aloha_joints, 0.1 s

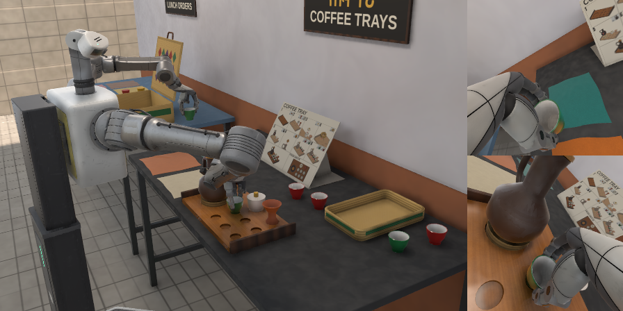R joints 62 77 -103 136 13 -38 71, 475 -209 62, 2 -1 -100, 77 64 0, 52, tips 13 16 134, 25 83 135, 7 84 135, -11 46 61. L joints 70 88 -68 98 -106 58 -134, 638 426 243, 1 0 -100, -98 -21 -1, 49, tips 13 -17 134, 25 -82 135, 6 -83 135, -11 -47 60. Torso joints 725. Base. Camera -334 -1502 828, 50 79 -36, 84 -54 -4
[1.223, 1.538, -1.185, 1.702, -1.854, 1.013, -2.341, 0.47, 0.013, -0.017, 0.134, 0.025, -0.082, 0.135, 0.006, -0.083, 0.135, -0.011, -0.047, 0.060, 1.082, 1.350, -1.792, 2.379, 0.223, -0.667, 1.231, 0.50, 0.013, 0.016, 0.134, 0.025, 0.083, 0.135, 0.007, 0.084, 0.135, -0.011, 0.046, 0.061, 0.725, 0.000, 0.000, 0.000]

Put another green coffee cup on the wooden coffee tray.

[1.223, 1.538, -1.185, 1.703, -1.854, 1.013, -2.341, 0.33, 0.016, -0.026, 0.133, 0.025, -0.077, 0.135, 0.006, -0.079, 0.134, -0.011, -0.047, 0.060, 1.069, 1.344, -1.789, 2.369, 0.212, -0.663, 1.233, 0.35, 0.014, 0.025, 0.133, 0.025, 0.079, 0.135, 0.007, 0.079, 0.134, -0.011, 0.045, 0.061, 0.725, 0.000, 0.000, 0.000]
